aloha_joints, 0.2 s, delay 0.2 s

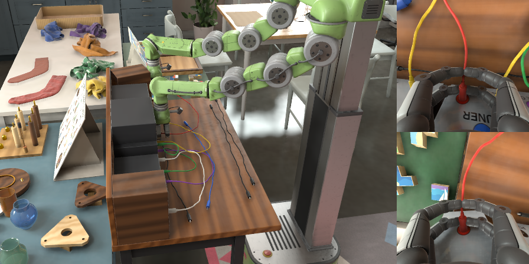R joints 27 45 17 27 144 110 13, 600 -471 60, -1 0 -100, -24 97 1, 0, tips 18 -7 130, 18 5 130, -18 12 130, -18 -12 130. L joints -27 51 3 31 157 99 86, 604 -103 31, -1 -13 -99, -1 99 -13, 0, tips 19 8 130, 18 -5 131, -18 -12 129, -18 12 129. Torso joints 726. Base. Camera 734 1472 1022, -15 -84 -53, -98 18 1
[-0.466, 0.893, 0.049, 0.544, 2.739, 1.727, 1.501, 0.00, 0.019, 0.008, 0.130, 0.018, -0.005, 0.131, -0.018, -0.012, 0.129, -0.018, 0.012, 0.129, 0.479, 0.786, 0.295, 0.480, 2.520, 1.913, 0.228, 0.00, 0.018, -0.007, 0.130, 0.018, 0.005, 0.130, -0.018, 0.012, 0.130, -0.018, -0.012, 0.130, 0.726, 0.000, 0.000, 0.000]

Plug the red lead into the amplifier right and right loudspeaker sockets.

[-0.464, 0.887, 0.055, 0.551, 2.738, 1.722, 1.500, 0.00, 0.019, -0.004, 0.121, 0.018, 0.014, 0.115, -0.018, 0.007, 0.117, -0.018, -0.007, 0.117, 0.478, 0.786, 0.298, 0.483, 2.523, 1.909, 0.228, 0.00, 0.018, 0.005, 0.121, 0.018, -0.015, 0.115, -0.018, -0.008, 0.117, -0.018, 0.008, 0.116, 0.726, 0.000, 0.000, 0.000]
